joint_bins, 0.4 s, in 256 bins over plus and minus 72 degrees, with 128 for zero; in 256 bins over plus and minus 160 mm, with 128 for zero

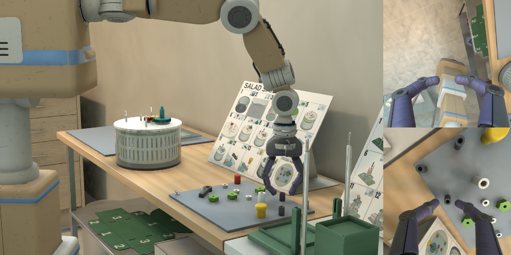R joints 78 91 -144 70 -25 18 -12, 94 -692 37, 0 0 -100, -5 100 0, 30, tips 0 -24 146, 0 23 147. L joints 106 5 -121 62 -72 28 -105, 481 176 251, -2 1 -100, 32 -95 -2, 26, tips 0 22 130, 0 -21 130. Torso joints 635. Base. Camera -1320 -586 500, 97 9 -21, 9 -100 -1

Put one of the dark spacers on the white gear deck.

124 125 124 127 136 129 133 58 128 131 128 128 126 128 128 128 128 128 128 128 128 55 128 128 128 128 128 128 128 128 128 128
